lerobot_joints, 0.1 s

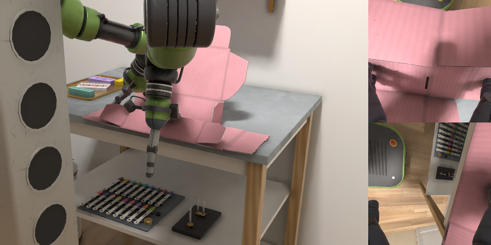R joints -35 -10 86 8 -97 20, 315 -52 755, 29 8 -95, 92 24 30, 126, tips 0 -102 128, 12 104 127, -12 111 120. L joints -26 9 63 -36 -90 -53, 464 112 757, 8 0 -100, -7 100 -1, 126, tips 0 104 126, 12 -102 128, -12 -102 129. Torso joints 742. Base. Camera -512 -556 1170, 83 45 -34, 48 -88 2
{"right_j1.pos": -35.3, "right_j2.pos": -10.4, "right_j3.pos": 86.3, "right_j4.pos": 8.1, "right_j5.pos": -97.1, "right_j6.pos": 19.9, "right_grip.pos": 100, "right_thumb_x.pos": 0.0, "right_thumb_y.pos": -101.8, "right_thumb_z.pos": 127.6, "right_index_x.pos": 11.5, "right_index_y.pos": 103.8, "right_index_z.pos": 127.3, "right_middle_x.pos": -11.5, "right_middle_y.pos": 111.0, "right_middle_z.pos": 120.2, "left_j1.pos": -25.5, "left_j2.pos": 9.4, "left_j3.pos": 62.7, "left_j4.pos": -35.7, "left_j5.pos": -90.4, "left_j6.pos": -53.4, "left_grip.pos": 100, "left_thumb_x.pos": 0.0, "left_thumb_y.pos": 104.1, "left_thumb_z.pos": 125.9, "left_index_x.pos": 11.5, "left_index_y.pos": -102.3, "left_index_z.pos": 128.4, "left_middle_x.pos": -11.5, "left_middle_y.pos": -102.0, "left_middle_z.pos": 128.7, "t1.pos": 742.1, "forward.pos": 0.0, "left.pos": 0.0, "turn_left.pos": 0.0}

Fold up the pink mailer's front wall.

{"right_j1.pos": -34.2, "right_j2.pos": -7.1, "right_j3.pos": 81.4, "right_j4.pos": 8.9, "right_j5.pos": -100.2, "right_j6.pos": 18.9, "right_grip.pos": 100, "right_thumb_x.pos": 0.0, "right_thumb_y.pos": -103.0, "right_thumb_z.pos": 126.5, "right_index_x.pos": 11.5, "right_index_y.pos": 93.3, "right_index_z.pos": 134.3, "right_middle_x.pos": -11.5, "right_middle_y.pos": 112.9, "right_middle_z.pos": 112.7, "left_j1.pos": -26.1, "left_j2.pos": 10.0, "left_j3.pos": 60.1, "left_j4.pos": -36.9, "left_j5.pos": -89.9, "left_j6.pos": -52.7, "left_grip.pos": 100, "left_thumb_x.pos": 0.0, "left_thumb_y.pos": 100.8, "left_thumb_z.pos": 129.0, "left_index_x.pos": 11.5, "left_index_y.pos": -97.0, "left_index_z.pos": 132.0, "left_middle_x.pos": -11.5, "left_middle_y.pos": -103.5, "left_middle_z.pos": 128.1, "t1.pos": 740.7, "forward.pos": 0.1, "left.pos": -0.1, "turn_left.pos": 0.0}
